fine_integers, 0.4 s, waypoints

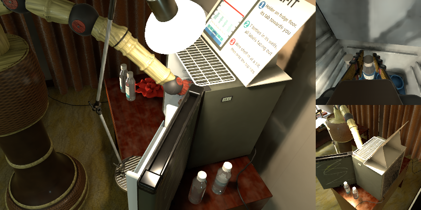R 820 -592 1000, 86 -14 -50, -15 -99 1, 31. Base. Camera 29 -1134 1780, 46 56 -69, 80 -60 5
81973,-59211,100020,26382,-1932,15303,3064,0,0,0

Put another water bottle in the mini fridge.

81943,-59181,99341,26361,-1920,15307,1980,-3,-1,0
